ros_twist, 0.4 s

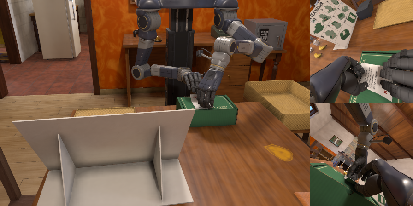R 482 -28 865, 87 0 -50, 50 0 87, 16, tips 15 30 125, 21 62 125, 4 61 125, -12 62 122, -27 64 109. L 562 -18 855, -10 11 -99, -66 74 15, 25, tips 15 -27 124, 21 -67 126, 4 -66 126, -12 -67 122, -27 -69 109. Base. Camera 1495 -330 1304, -90 10 -43, 11 99 0

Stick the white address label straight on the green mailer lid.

right_twist: {linear: {x: -0.084, y: 0.010, z: -0.011}, angular: {x: 0.01, y: 0.16, z: -0.01}}
right_gripper: {position: 0.011}
right_thumb: {thumb_x: 0.000, thumb_y: 0.003, thumb_z: 0.000}
right_index: {index_x: 0.000, index_y: 0.000, index_z: 0.000}
right_middle: {middle_x: 0.000, middle_y: 0.000, middle_z: 0.000}
right_ring: {ring_x: 0.000, ring_y: 0.000, ring_z: 0.000}
right_little: {little_x: 0.000, little_y: 0.000, little_z: 0.000}
left_twist: {linear: {x: -0.001, y: -0.001, z: 0.001}, angular: {x: 0.00, y: 0.00, z: 0.00}}
left_gripper: {position: 0.038}
left_thumb: {thumb_x: 0.000, thumb_y: 0.000, thumb_z: 0.000}
left_index: {index_x: 0.000, index_y: 0.000, index_z: 0.000}
left_middle: {middle_x: -0.002, middle_y: -0.003, middle_z: 0.000}
left_ring: {ring_x: 0.000, ring_y: 0.000, ring_z: 0.000}
left_little: {little_x: 0.000, little_y: 0.000, little_z: 0.000}
cmd_vel: {linear: {x: 0.000, y: 0.000}, angular: {z: 0.000}}
